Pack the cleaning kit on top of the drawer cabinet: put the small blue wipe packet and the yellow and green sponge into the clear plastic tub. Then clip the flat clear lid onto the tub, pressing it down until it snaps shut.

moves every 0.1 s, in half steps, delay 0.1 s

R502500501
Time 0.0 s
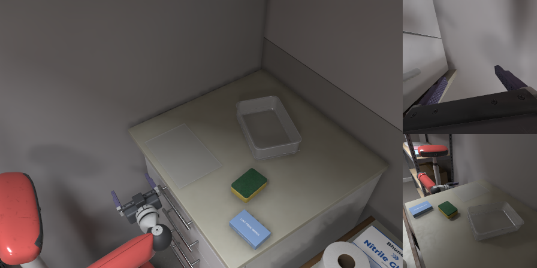C546 R433749435451507587414511451110e391752335

R502496501
R502484501e500484500
R502468501e500466500
R502454501e500454500
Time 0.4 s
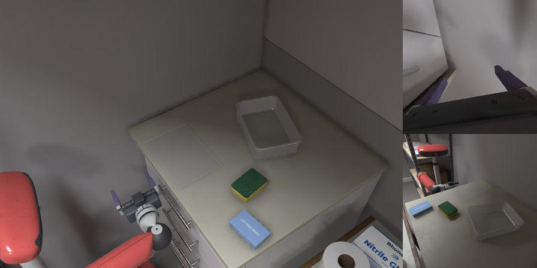C546 R433747435451507587414511451110e391751335

R502444501e500454500
R502446501e500454500
R502450501e500454500
R502456501e500456500
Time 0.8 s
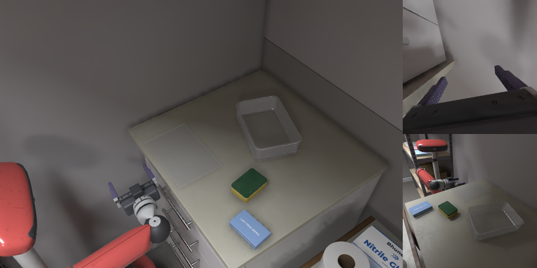C546 R433736435451507587414511451110e391742335

R502458501e500458500
R502460501e500458500
R502462501e500458500
R502472501e499460497
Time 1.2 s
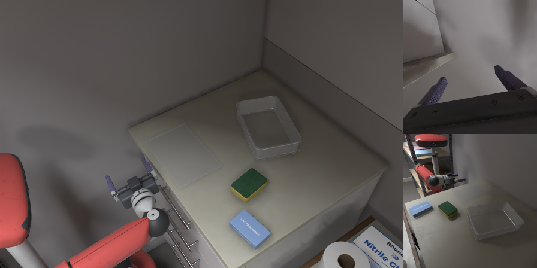C546 R433727435451507587414511451110e391733335

hold
hold
hold
hold
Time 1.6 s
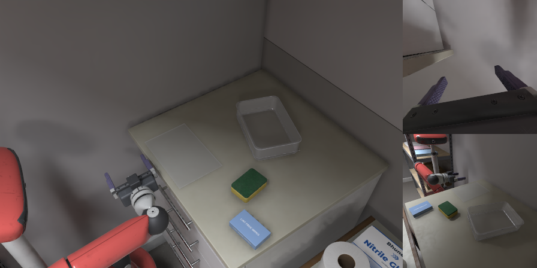C546 R433725435451507587414511451110e390728334

hold
R502492494494502494478
R503484485487502484500
R501472470479504471500
R504464459471506461500
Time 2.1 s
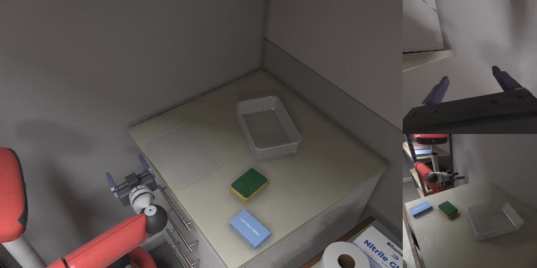C546 R433723433453513587414514451092e389728335

R509458451465508455500
R522460450460508456500
R547474452456506458500
R573488453451506462500
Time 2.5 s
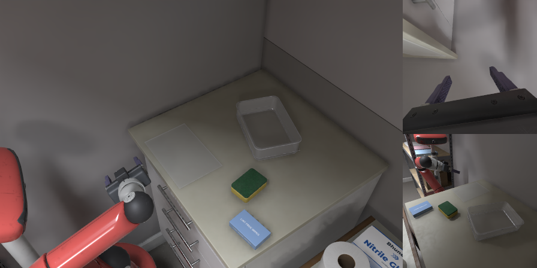C546 R435715423466546582418528450088e386726338

R597502457448506467500
R611508457445508470500
R618512457444508469500
R618510457444508469500
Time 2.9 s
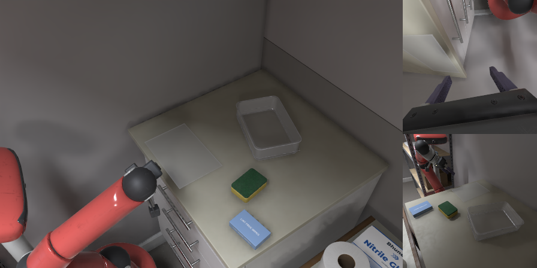C546 R452714414485578561422529444088e395717350

R620510455444508469500
R623508453443506471500
R627508451443506474500
R629506452445504475500
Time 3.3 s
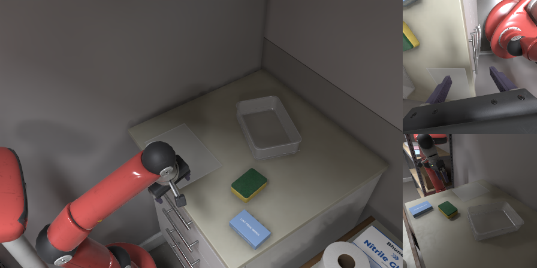C546 R476716404507596526424522438088e406709364

R631506449444504476500
R631504449445502477500
R629504449447502479500
R619502453451502479500
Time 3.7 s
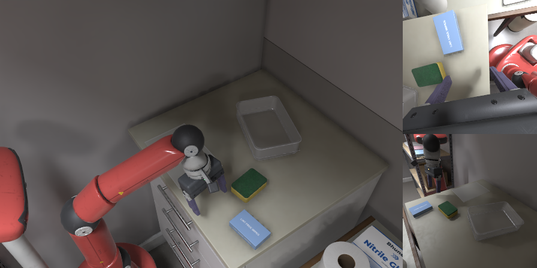C546 R503717393523597489425510434088e418706381

R591500465462502484500
R563500475473500489500
R531500487486500493500
hold
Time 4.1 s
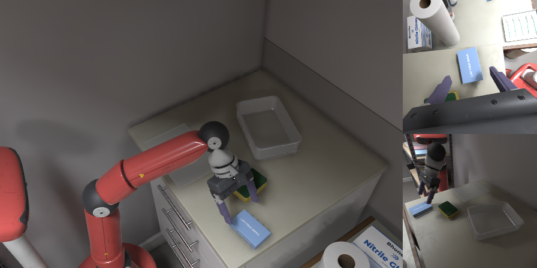C546 R522717386532587463425500434088e427706393

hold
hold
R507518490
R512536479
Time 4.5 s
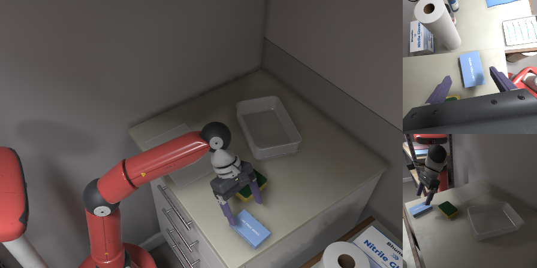C546 R523717385534586461425500434088e427706393

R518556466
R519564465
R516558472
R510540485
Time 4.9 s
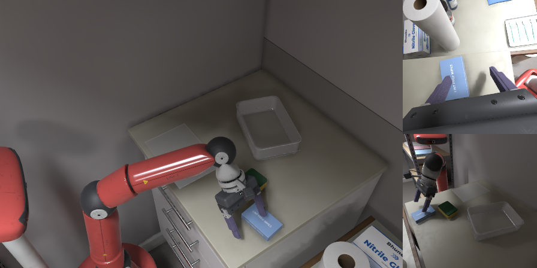C546 R527727379534586461425500434088e426706391

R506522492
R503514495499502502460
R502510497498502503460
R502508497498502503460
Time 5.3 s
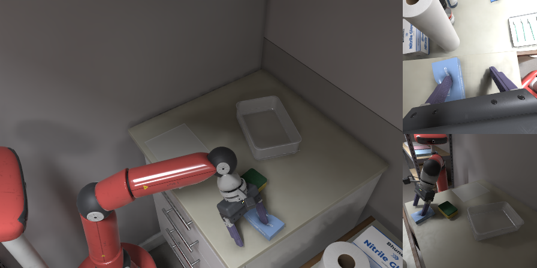C546 R528731378536585462425502434088e424705389

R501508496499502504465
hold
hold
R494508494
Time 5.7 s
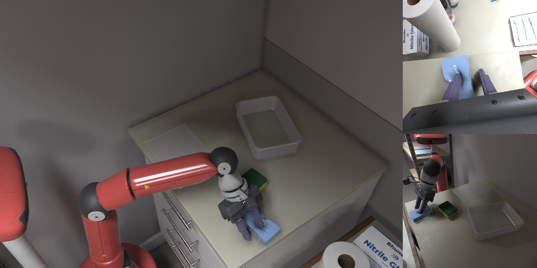C546 R529731378536585462425502434041e425706389

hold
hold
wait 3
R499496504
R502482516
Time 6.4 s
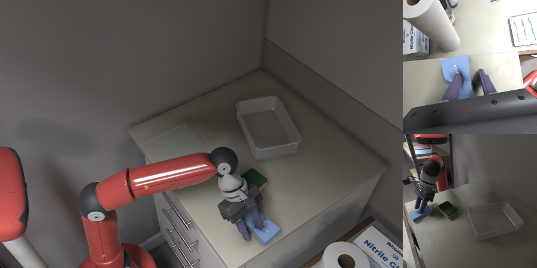C546 R528731378536586462425502434040e425706389

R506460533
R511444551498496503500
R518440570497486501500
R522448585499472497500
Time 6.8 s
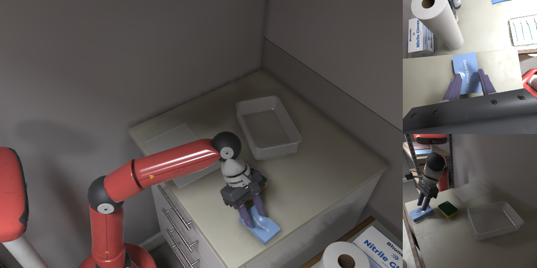C546 R530722386535586462426500433039e430706395

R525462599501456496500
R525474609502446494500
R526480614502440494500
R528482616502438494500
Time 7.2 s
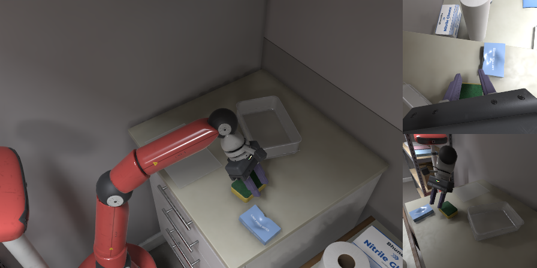C546 R535715407547585475451502413039e434708401

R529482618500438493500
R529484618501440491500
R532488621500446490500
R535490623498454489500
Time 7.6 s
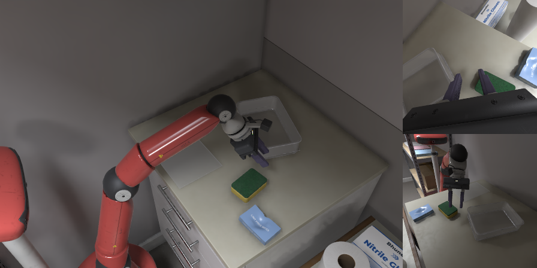C546 R541712431557582499492504400039e437709406

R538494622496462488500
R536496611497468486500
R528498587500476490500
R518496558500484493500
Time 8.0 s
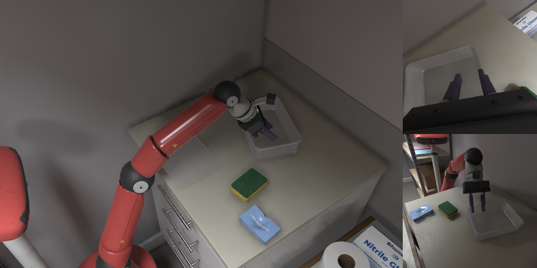C546 R549711456562577512518500402039e447714415

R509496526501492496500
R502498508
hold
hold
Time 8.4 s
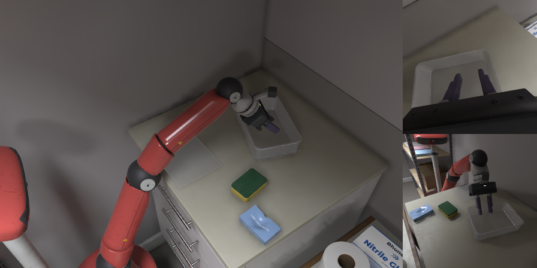C546 R551711461563576515523500403039e451717419

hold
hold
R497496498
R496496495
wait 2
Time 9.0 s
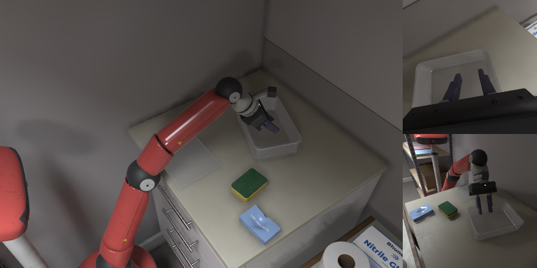C546 R551711461563576515523500403039e450716419

hold
R493498478501508503540
R488498453501518506540
R478498418503532509540
R472500392504544515530
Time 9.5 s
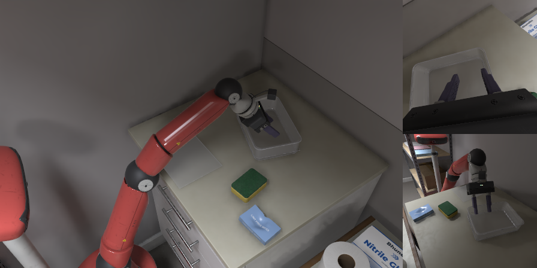C546 R550711457563577512518501402059e449715417

R465500373505552518500
R464502367503554517500
R466508366503554514500
R466514366502556511500
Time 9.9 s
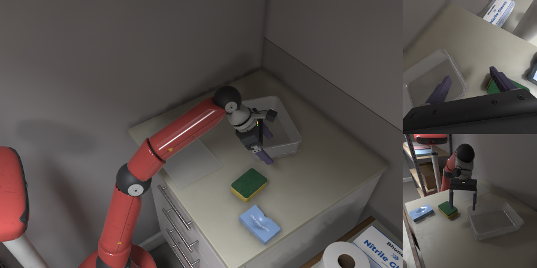C546 R544711433555583494484504401089e444712411

R464522367500556507500
R463528369497556505500
R465530373496554502500
R469528382496550502500
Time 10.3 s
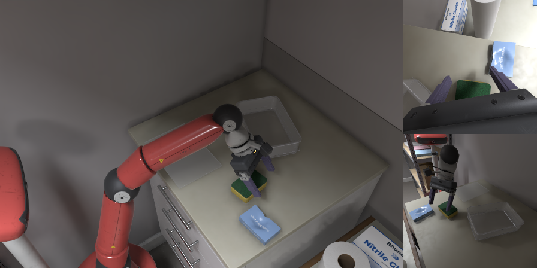C546 R537716405544586475447503415089e437709404

R475522408496540502500
R481514439496528502500
R491506470497514501500
R495500489
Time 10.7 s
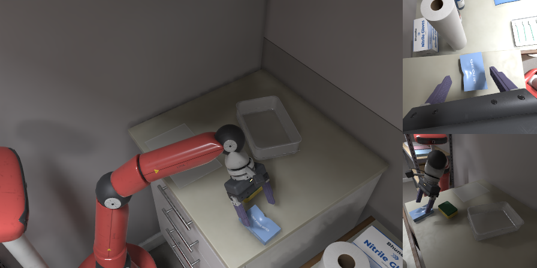C546 R532721386534586461425500434089e434707399

R498498499
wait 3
R499500502
R501500503
hold
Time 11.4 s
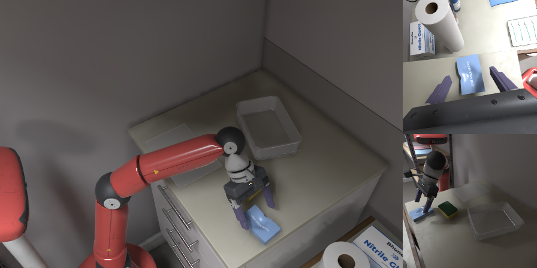C546 R532721385533586460423500436089e434707399

hold
hold
R501510496
R504524491
R507538486500502500500
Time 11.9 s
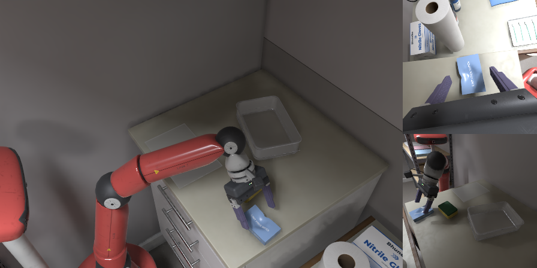C546 R532722385533586460423500436089e434707399

R511546483
R509540487
R506526492
hold
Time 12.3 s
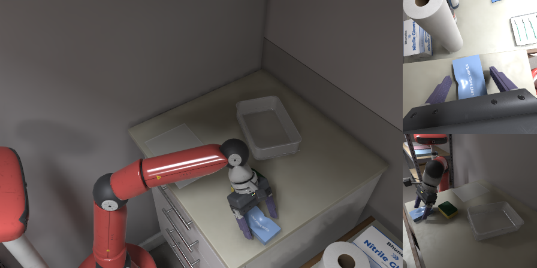C546 R534730382533586460423500436089e432707398

hold
R498502499500500500460
R498502499500500500460
R500502500500500500460
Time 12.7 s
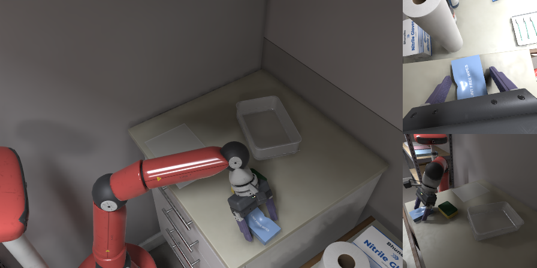C546 R534731381533586460423500436083e432707397

R502502501500500500471
hold
hold
hold
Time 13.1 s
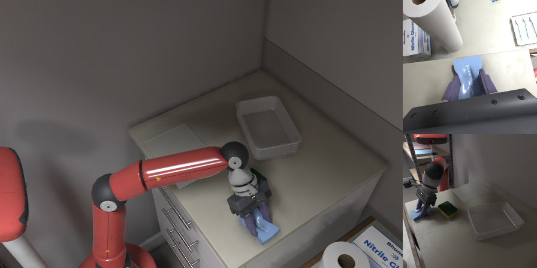C546 R534731381533585460423500436042e432707397

hold
R503490507500500500496
R505474518
R506452533500498500500
R508438549500496500500
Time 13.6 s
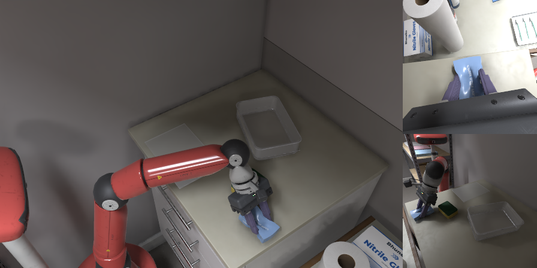C546 R535729383533586460423500436041e433707399

R512438564501484498500
R515448578502472497500
R516462591501456496500
R518474602499444494500
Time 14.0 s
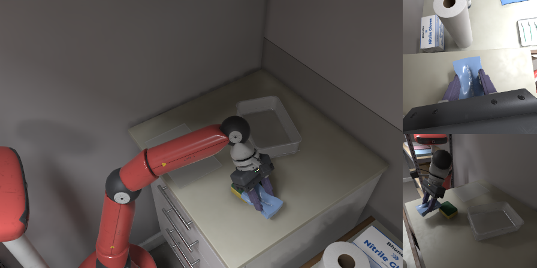C546 R537717396538586464430501428041e440709405

R519480607500438493500
R518480609502438494500
R518482609502438494500
R520484610501440491500
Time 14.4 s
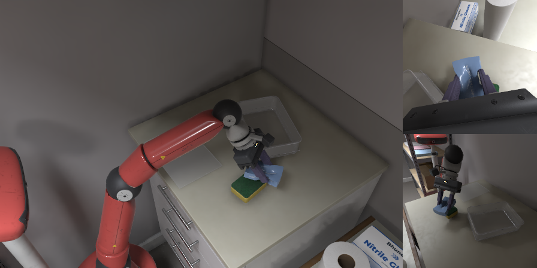C546 R541713417552584483465503406041e440710407

R524488615500446490500
R527490620498454489500
R531494622496462488500
R529496614497468486500
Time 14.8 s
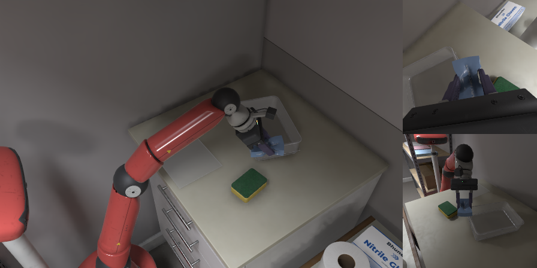C546 R546711441559580504503503400041e444712412

R523496588498476489500
R515496556500484493500
R506496526501492496500
hold
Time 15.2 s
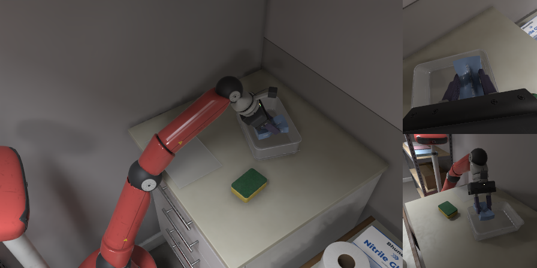C546 R551710460563576513521500402041e452717419

hold
R498498499
hold
hold
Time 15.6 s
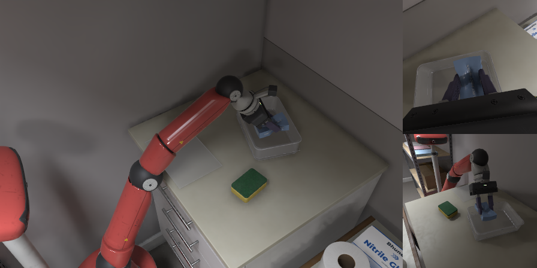C546 R551710462564575515522500403041e452718420

hold
hold
R497498498
R496496495
hold
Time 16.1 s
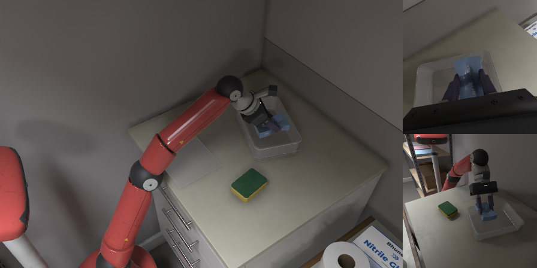C546 R552710462564575515522500403041e452718420

hold
hold
hold
hold
hold
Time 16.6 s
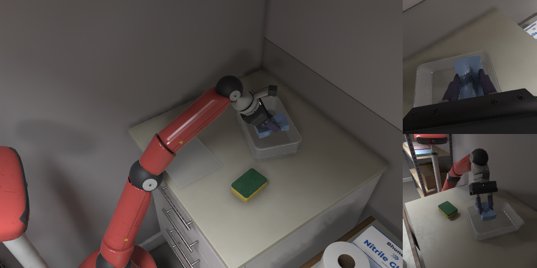C546 R551710461564575515522500403041e452717419

hold
R498512499501500503500
R498526499498500506500
R498548499498498511500
R498564499497498515500
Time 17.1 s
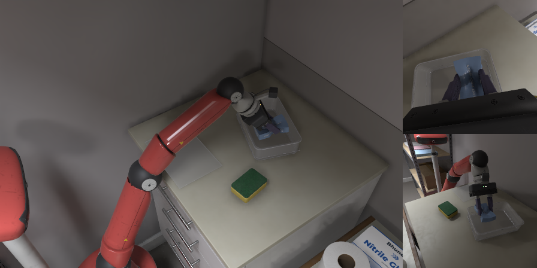C546 R551713461562577514522500402041e452717419

R498568499498500513500
R498560499498500511500
R497540498
R497524498499500502527
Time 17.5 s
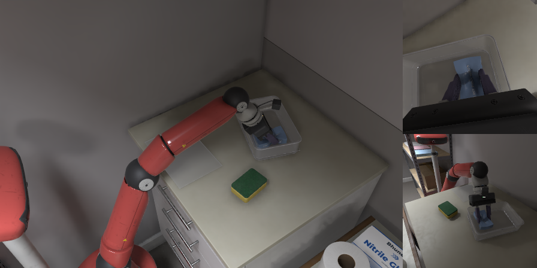C546 R552726462555582513523500403041e449716418

R497508498
hold
hold
hold
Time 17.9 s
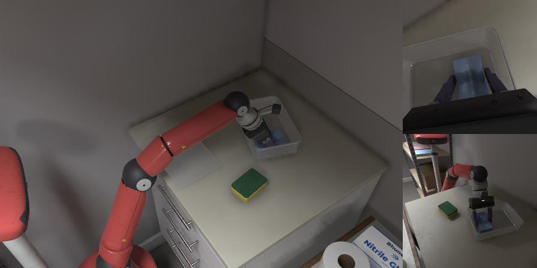C546 R551729461555583513523500403068e448715418

hold
R491484496
R480468494501500498500
R466446489502500494500
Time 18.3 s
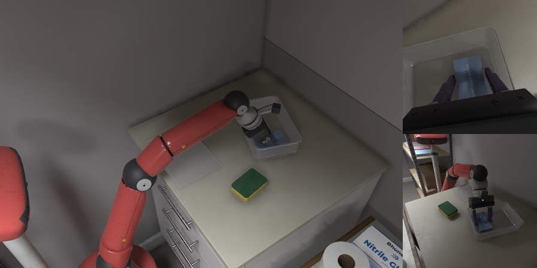C546 R551728461555583513523500403068e448715418

R455434484502498494500
R450434466502492494500
R452446443502484497527
R455468414501474498500
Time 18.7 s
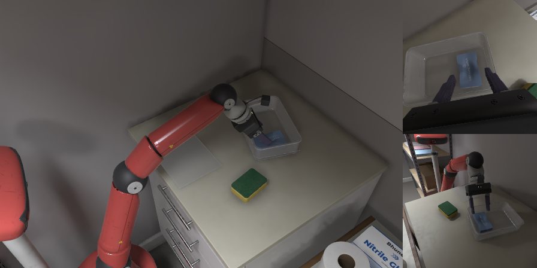C546 R542716456557580516526500404068e442712413

R458490394501468498500
R459504383501464498500
R458510380501462498500
R461514387502462497500
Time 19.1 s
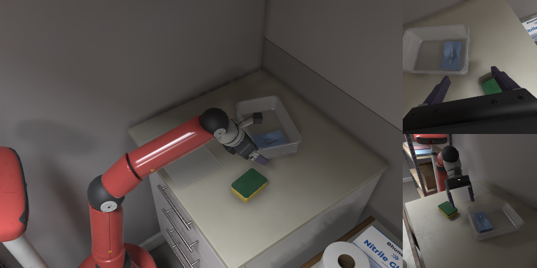C546 R533714435553579530548500412095e429706396

R464516393502466497500
R471512415501474498500
R480508443500482500500
R490504472498490499500
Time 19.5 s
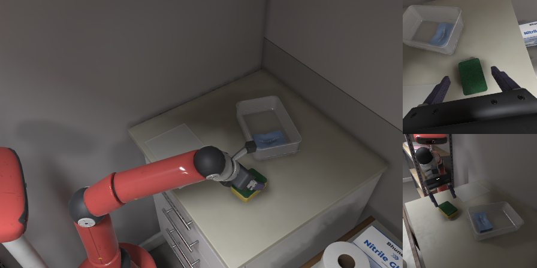C546 R527717415547578542566501425095e420705385

R497502491
hold
hold
hold
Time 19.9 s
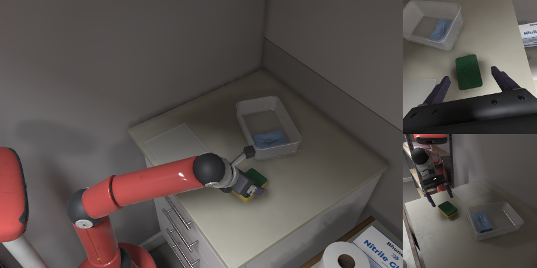C546 R526717413546578543568500427095e419705384

hold
R501502503
hold
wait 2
R503510509
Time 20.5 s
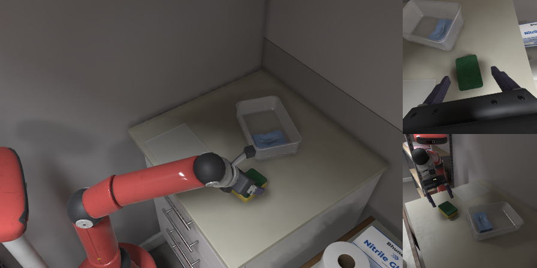C546 R526717413546578543568500427095e419705384

R509524518
R514544526
R516556526
R514548519
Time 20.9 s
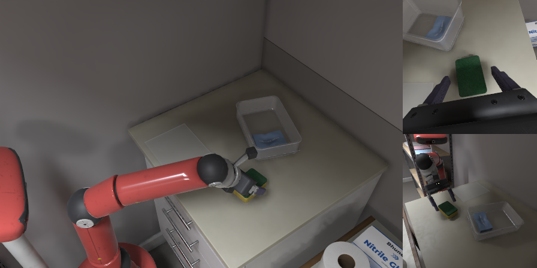C546 R528724417546578543568500427095e419705385

R508532510
R502514504
hold
hold
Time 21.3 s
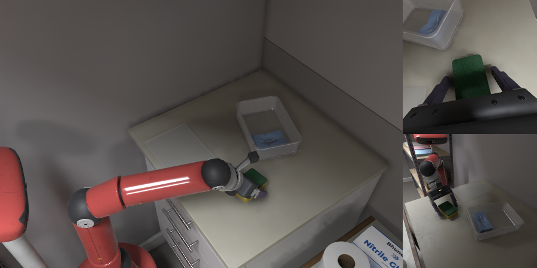C546 R530730419546578543568500427095e419705385

R500500500500500500460
hold
hold
hold
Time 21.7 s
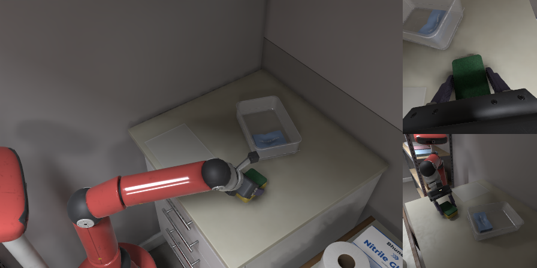C546 R530730419546578543568500427065e419705385

hold
R500500500500500500497
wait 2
R498488499
R499472497
